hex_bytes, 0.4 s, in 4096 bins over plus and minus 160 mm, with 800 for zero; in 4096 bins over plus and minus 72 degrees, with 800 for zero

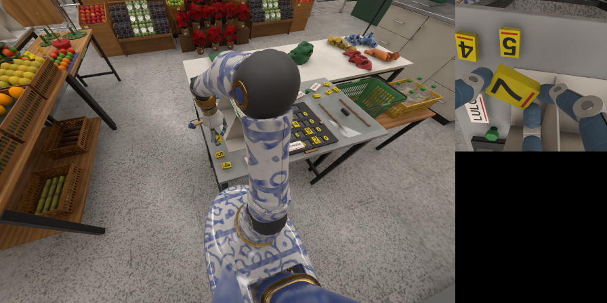R -41 548 453, 18 98 2, 12 -4 99, 35, tips 0 -49 147, 11 8 149, -11 8 149. Base. Camera 669, 0 84 55, 100 0 0

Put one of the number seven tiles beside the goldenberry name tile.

4994D16248737ECA8CDBE800800800800800800800800800800800800
